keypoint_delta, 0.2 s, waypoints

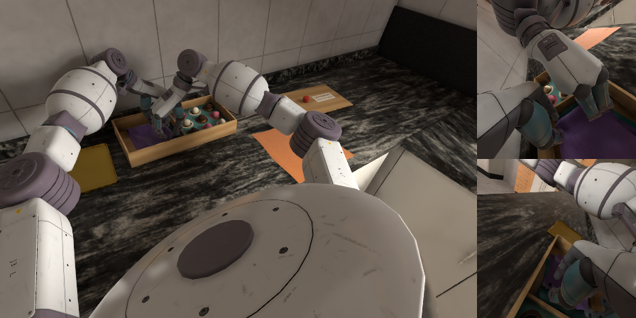R -201 614 749, 0 100 0, -84 0 -54, 10, tips 22 37 153, 23 80 155, 9 55 93. L -258 613 830, 0 100 1, -84 0 -54, 10, tips 21 -36 153, 23 -79 155, 8 -54 93. Base. Camera 662, 5 70 72, 100 -7 0

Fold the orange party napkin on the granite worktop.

R500496500496499498504499502t500499500i500501500m500500500 L500495500t500501500i500500500m500500500 B500500500
